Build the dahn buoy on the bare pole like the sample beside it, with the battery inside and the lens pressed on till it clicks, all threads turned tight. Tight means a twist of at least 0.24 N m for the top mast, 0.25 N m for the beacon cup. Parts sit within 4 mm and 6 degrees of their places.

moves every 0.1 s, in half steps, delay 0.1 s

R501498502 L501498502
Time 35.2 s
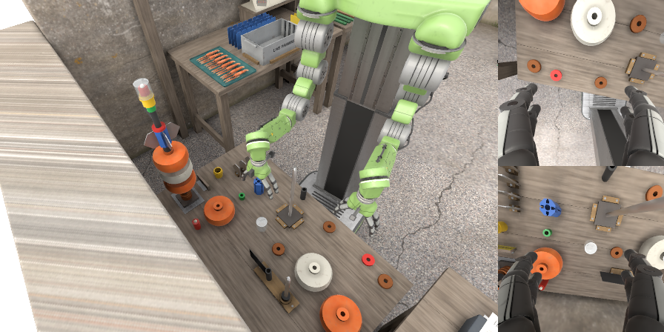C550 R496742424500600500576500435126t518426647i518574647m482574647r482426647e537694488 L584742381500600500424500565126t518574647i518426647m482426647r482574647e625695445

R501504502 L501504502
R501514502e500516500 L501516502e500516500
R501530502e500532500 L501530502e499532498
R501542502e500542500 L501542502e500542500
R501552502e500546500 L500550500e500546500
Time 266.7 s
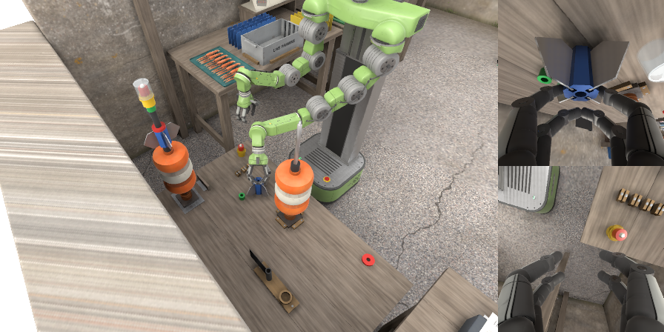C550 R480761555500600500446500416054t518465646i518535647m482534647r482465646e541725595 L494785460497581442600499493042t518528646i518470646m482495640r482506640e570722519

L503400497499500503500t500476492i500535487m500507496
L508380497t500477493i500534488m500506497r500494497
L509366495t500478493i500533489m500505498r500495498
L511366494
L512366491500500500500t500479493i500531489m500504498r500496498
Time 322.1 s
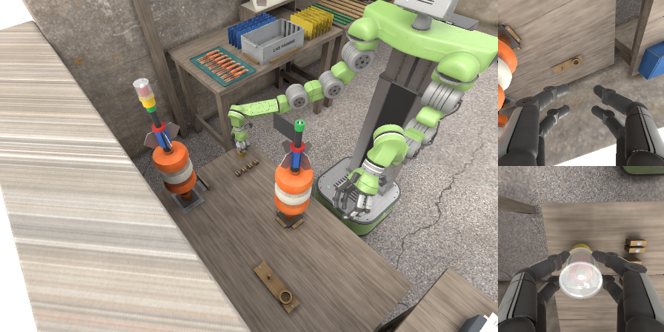C550 R471794527501600501563500422031t519477645i518524645m482523645r482477645e546720540 L564702368460583461533473409035t518526647i518475647m482475646r482525646e631702432

R506468500t499519492i500471488m500471488r500529488
R504458500t499515495i500477492m500477492r500523492
R504472500t499513496i500479493m500479493r500521493
Rr500520493
R500496500t499516494i500476491m500476491r500524491
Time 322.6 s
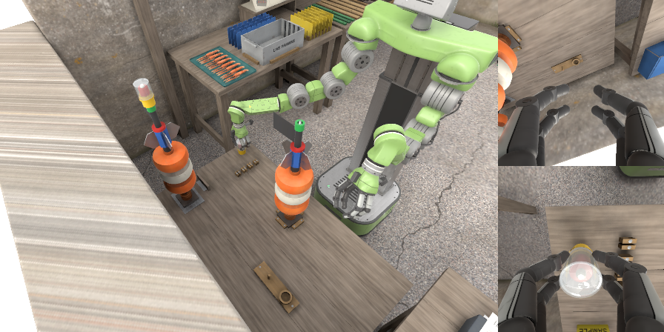C550 R471788527500600500563500422032t519476646i518524645m482524646r482476646e547718540 L565702368460583461533473409035t518526647i518475647m482475646r482525646e631702433

Rt500518493i500474489m500474489r500527489
Rt500520492i500471488m500471488r500530487
hold
R504492500 L504496500
R503486501e496482500 L504488500e499488498
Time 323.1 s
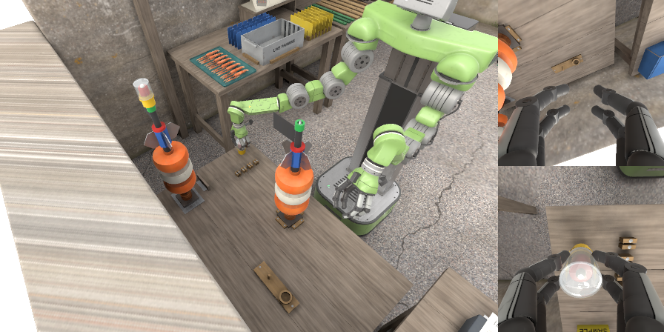C550 R471788527501600501563500422031t520477645i518524645m482523645r482476646e547718540 L565701368460583461533473409035t518526647i518475647m482475646r482525646e631702433

R502478499e496470500 L503480501e499478498
R502468499e496464500 L503470501e499472498
R504462500e497462499 L504464500e497466497
R504452500e497456499 L504454499e499456496
R504446500e497450499 L504448499e497448497
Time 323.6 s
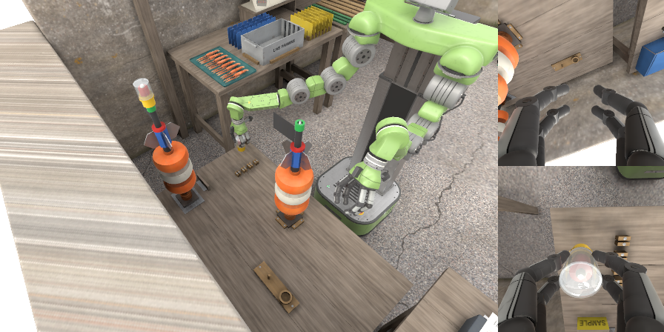C550 R471780527501600501563500422031t520477645i518524645m482523645r482476646e547709540 L565693368460583461533473409035t518526647i518475647m482475646r482525646e631693433

R502438499e496448500 L503442501e497444497
R502442499e496450500 L503446501e497448497
R503448501e496452500 L504452500e497452497
R504452500e496452500 L504456500e499456498
R503448501e496450500 L503452501e499454498
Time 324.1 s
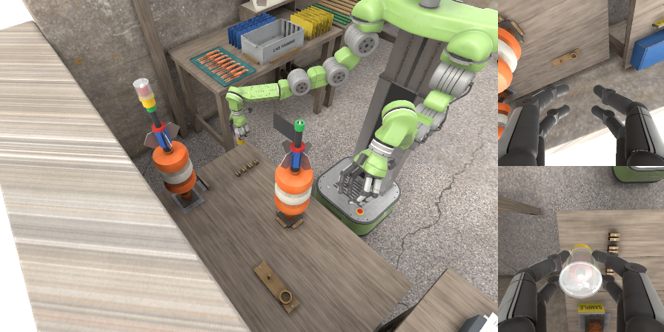C550 R471765527500600501563500422031t520477645i518524645m482523645r482476646e547696540 L565679368460583461533473409035t518526647i518475647m482475646r482525646e630679432

R504450499e496452500 L503452501e497454499
R504454499e496454500 L504456500e499456498
R504456500e496454500 L504458500e499458498
R503452501e496452500 L504456499e499456496
R503450501e496454500 L504454499e497454497
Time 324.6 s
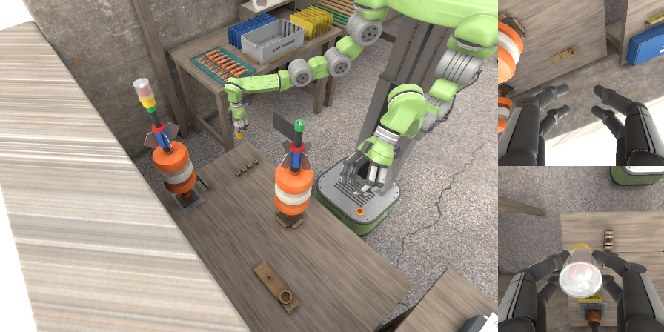C550 R471755527501600501563500422031t520477645i518524645m482523645r482476646e547686540 L565668368460583461533473409035t518526647i518475647m482475646r482525646e631670432

R504454500e496456500 L504456500e497456499
R504454500e496454500 L503456501e497456499
R504454499e495452498 L503456501e497456499
R502450499e495452498 L504452500e497454497
R503454501e496456500 L504456500e499458498
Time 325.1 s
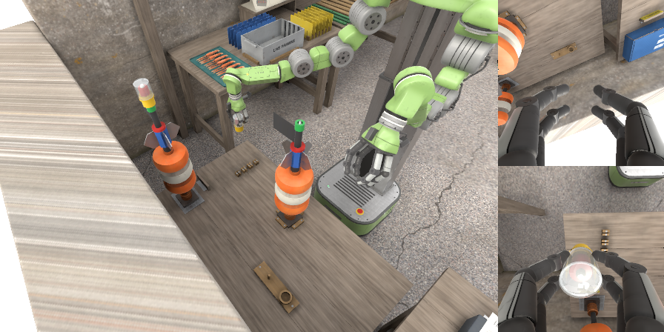C550 R471741527501600501563500422031t520477645i518524645m482523645r482476646e547672540 L564655368460583461533473409035t518526647i518475647m482475646r482525646e630655432

R503454501e496456500 L504460500e499460498
R504454500e496456500 L504458500e497458497
R504456499e496456500 L504456500e497458497
R504458500e496458500 L504458500e497458499
R504456500e496458500 L503460501e497458499
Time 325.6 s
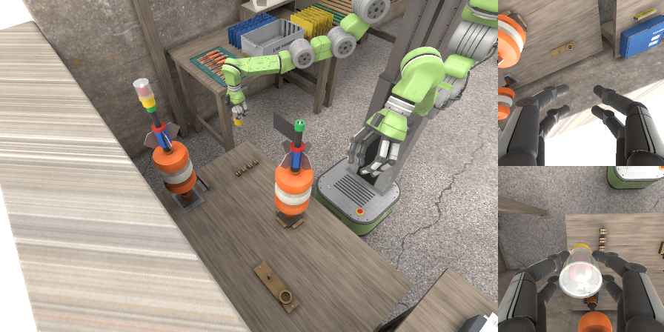C550 R471732527501600500563500422031t520477645i518524645m482523645r482476646e547663540 L565645368460583461533473409035t518526647i518475647m482475646r482525646e630646432

R503452501e496456500 L503458501e497458497
R504456499e495456498 L504460500e497460497
R504460499e495458498 L504462500e499462498
R504468500e495462498 L504470500e499468498
R503476501e496470500 L504478500e499476498
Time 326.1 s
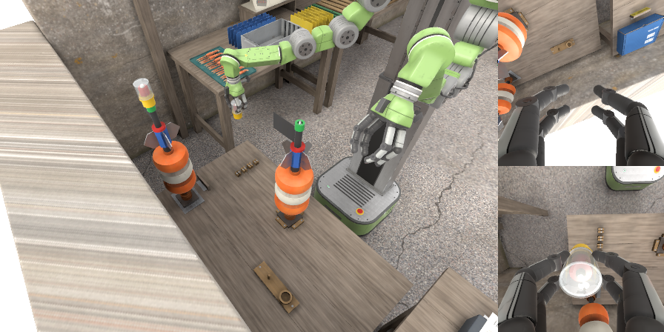C550 R471720527501600501563500422031t520477645i518524645m482523645r482476646e547650540 L564634368460583461533473409035t518526647i518475647m482475646r482525646e631634433

R503484501e496482500 L504488500e499486498
Le497492499
hold
hold
R516464468500476500500
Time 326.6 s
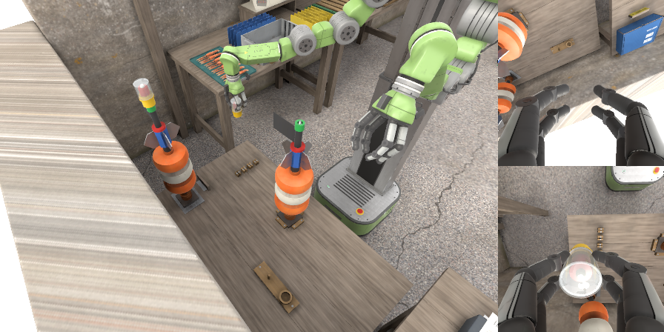C550 R471719527501600501563500422031t520477645i518524645m482523645r482476646e547648540 L564633368460583461533473409035t518526647i518475647m482475646r482525646e631632433

R528432438498448501500 L504496500
R536412419498428501500
R539406409499418498500
R539402404499408498500
R539402403499402498500e506448453
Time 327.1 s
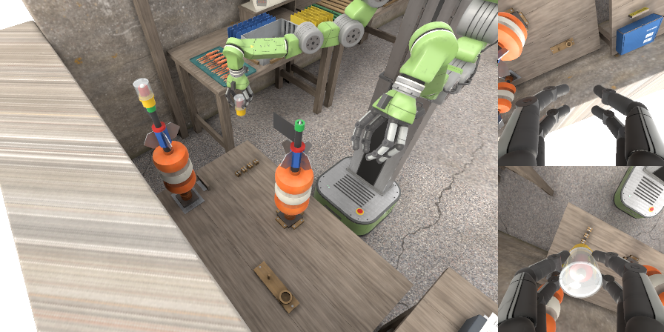C550 R479698506501600500597499477031t520477645i518524645m482523645r482476646e552639531 L565632368460583461533473409035t518526647i518475647m482475646r482525646e631632433

R537402403500400500500t499519493i501471488m501472488r501529487e502454452
R535402404498398501500e500450449 Le497500499
R536406406497396499500
R537406403499394498500e494440444
R537406403500396500500e493448441
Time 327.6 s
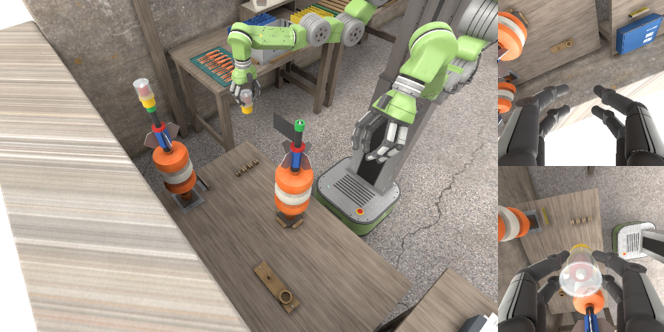C550 R487673480501600500575499566031t519477646i518524645m482523645r482476646e553626518 L565632368460583461533473410035t518526647i518475647m482475646r482525646e631632433

R537408403498396501500e494448438
R539408403498398501500e497436439 Le497500497
R543412403498402501500e501432438 Le497504497
R548416404498404501500
R557420405497408499500
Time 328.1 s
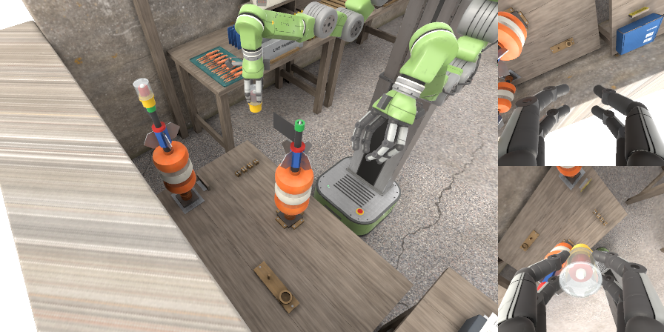C550 R498650453501600500491500600031t519477646i518524645m482523645r482476646e554608502 L564632368460583461533473409035t518526647i518475647m482475646r482525646e631633433

R568428407497416499500e519448442
R580438411496426501500
R596456418496454501500
R606470429498484501500
R601484446
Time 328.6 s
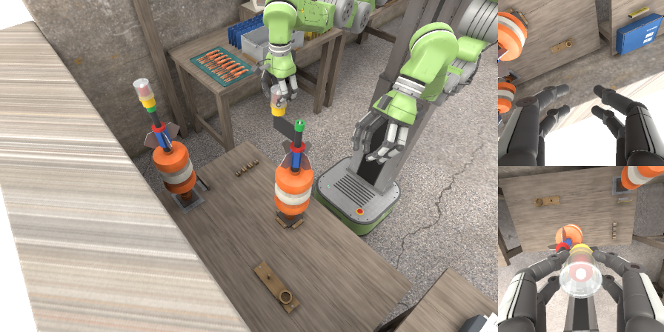C550 R520637429501600500442501581031t519477646i518524645m482523645r482476646e564597489 L565632368460583461533473409035t518526647i518475647m482475646r482525646e631633433

R585492460
R551498481
hold
R500498506
R498498507
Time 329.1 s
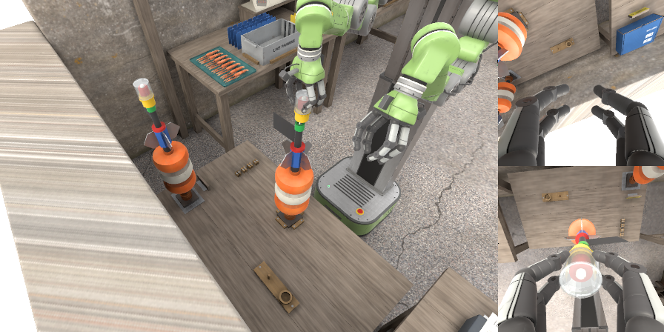C550 R532636422501600500442501582031t519477646i518524645m482523645r482476646e570598486 L565632368460583461533473409035t518526647i518475647m482475646r482525646e631633433

hold
hold
R505496507
R504496511
hold
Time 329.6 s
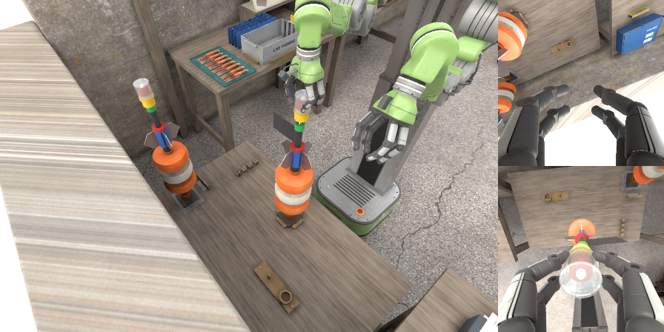C550 R532636423501600499442501582031t519477646i518524645m482523645r482476646e570598486 L565632368460583461533473409035t518526647i518475647m482475646r482525646e631633433

hold
Ri501471487m501472487r501529487
Ri501471487m501472487r501529487
Ri501471487m501472487r501529487
Ri501471488m501472488r501529487
R502508506i501471488m501472488r501530487
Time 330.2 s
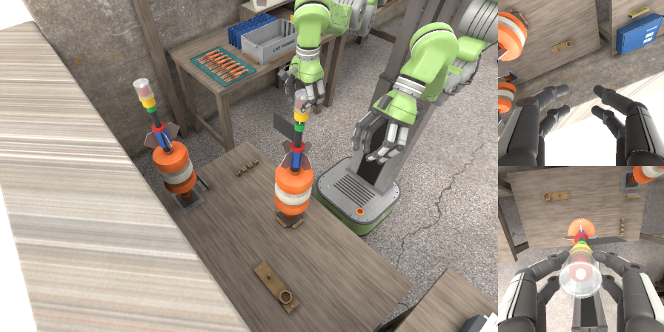C550 R531636423501600499442501582031t519477646i518524645m482523645r482476646e570598486 L565632368460583461533473409035t518526647i518475647m482475646r482525646e631633433

R501518508i501471488m501472488r501530487
R499518509i501471488m501472488r501530487
R500514506i501471488m501472488r501529487
R501508504i501471488m501472488r501530487
R502508506500508500500i501471488m501472488r501529487
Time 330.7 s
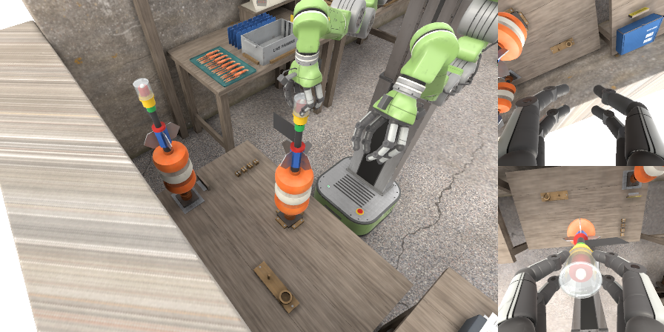C550 R531640423501600499442501582031t519477646i518524645m482523645r482476645e570601487 L565632368460583461533473409035t518526647i518475647m482475646r482525646e631633433

R502508506500546500500i501471488m501472488r501529487
R501508504499586498500i501471488m501472488r501529487
R501508502499606498500i501471488m501472488r501529487e496522495
R500508504502610499500i501471488m501472488r501529487e499512496
R500504504502612499500i501471488m501472488r501529487e499506496
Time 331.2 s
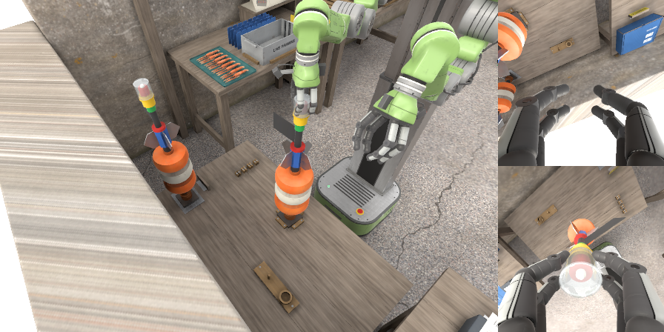C550 R531641423500600498501502600031t519477646i518524645m482523645r482476645e570605486 L565632368460583461533473409035t518526647i518475647m482475646r482525646e631633432

R502502506500612500500i501471488m501472488r501530487e499504498
R503502508500610500500i501471488m501472488r501529487e499502498
R502502506500610500500i501471488m501472488r501529487e499500496
R500502506500610500500i501471488m501472488r501530487e498502494
R500502506500610500500i501471488m501472488r501530487e496502495
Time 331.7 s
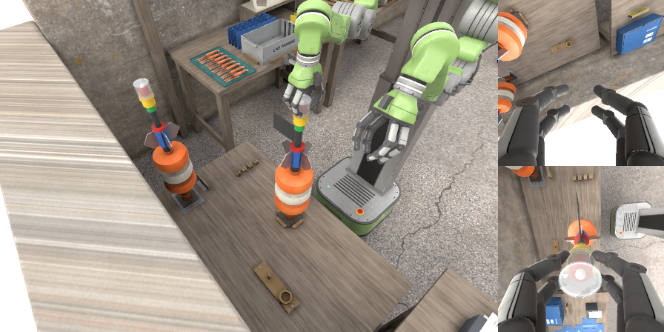C550 R531641423499600499591502542031t519477646i518524645m482523645r482476645e570605486 L565632368460583461533473409035t518526647i518475647m482475646r482525646e631633432

R500502506500610500500i501471488m501472488r501530487e496502495
R500502506500610500500i501471488m501472488r501530487e496502495
R501502508500610500500i501471488m501472488r501529487e496500495
R501502508500610500500i501471488m501472488r501530487e497500497
R500502506500610500500i502471488m502472488r502530487e497498497
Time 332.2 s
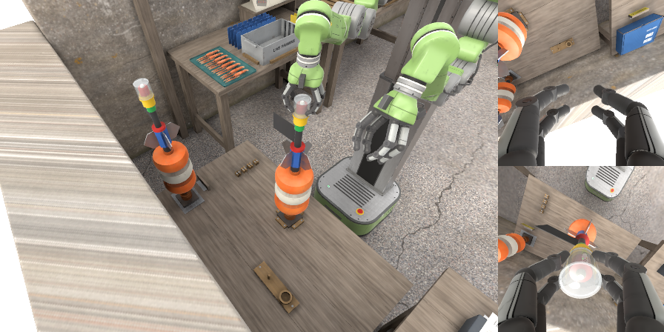C550 R531641423499600501583502444031t519477646i518524645m482523645r482476645e570605485 L565632368460583461533473409035t518526647i518475647m482475646r482525646e631633433

R500502506500610500500i502471488m502472488r502530487e497496497 Le497500499
R501502508500610500500t498518493i502471488m502472488r502529487e495502498
R501502508500610500500i502471488m502472488r502529487e495504498
R501502508500610500500i502471488m502472488r502529487e495502498
R501502508500610500500i502471488m502471488r502529488e496500500
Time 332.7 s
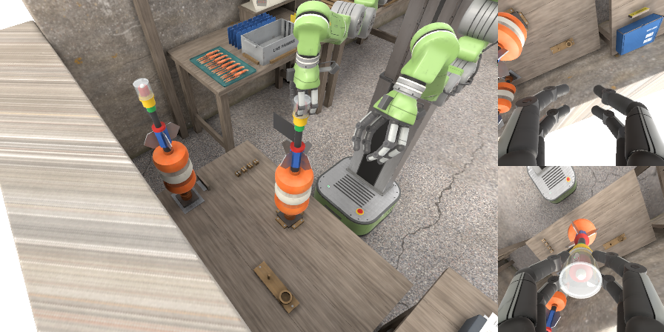C550 R531641423500600501495501400031t518476646i518524645m482523645r482476645e570604485 L565632368460583461533473409035t518526647i518475647m482475646r482525646e631633433

R501502508500610500500i501471488m501471488r501529488e496500500
R503502508500610500500i501471488m501471488r501529488e495504498
R503502508500610500500i501471488m501471488r501529488e495506498
R503502508500608500500i501471488m501471488r501529488e495508498
R501502508500598500500i501471488m501471488r501529488e495510498
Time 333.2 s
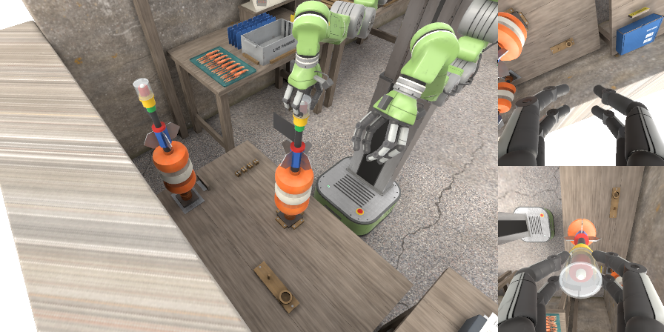C550 R531641423501600501412501452031t518476646i518524645m482523645r482476645e570605485 L565632368460583461533473409035t518526647i518475647m482475646r482525646e631633433

R501502508500580500500i501471488m501471488r501529488e495508498
R503502508500546500500i501471488m501472488r501529488
Ri501471488m501472488r501529488
Ri501471488m501472488r501529488
Ri501471488m501472488r501529488
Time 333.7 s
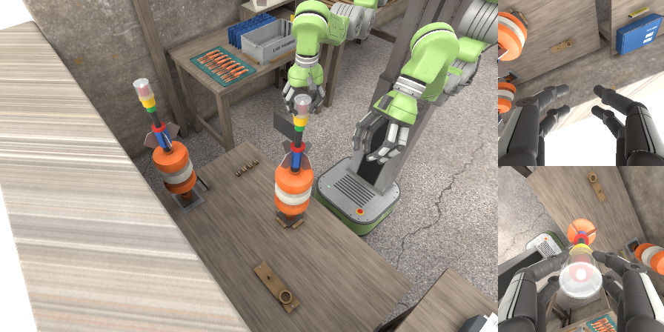C550 R531641423501600500401501488032t519476646i518524645m482523645r482476645e569606485 L565632368460583461533473409035t518526647i518475647m482475646r482525646e630633432

Rt500514496i501478492m501478492r501523492
Rt500505499i500492498m500492498r500508498
Rt500499500i500501500m500501500r500499500
R500502506502496499500i500501500m500501500r500499500
Rt500498500i500501500m500501500r500499500
R503502508500496500500t500498500i500501500m500501500r500498500
R503502508500488500500t499494500i500505500m500505500r500495500
R503502508500450500500t499493501i500506501m500507501r500494501
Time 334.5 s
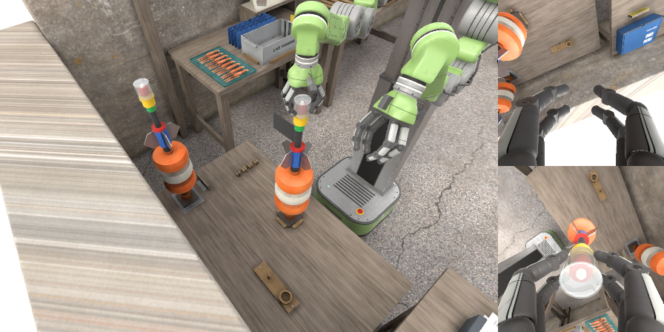C550 R531641423501600501401501485039t519473646i518528646m482527645r482473646e569605485 L565632368460583461533473409035t518526647i518475647m482475646r482525646e630633432

R502500506499412498500i500506501
R502500506500394500500i500503501
R502502506500392500500
R502508506500392500500r500499500e500498500
R502512506500392500500e497512499 Le497498497
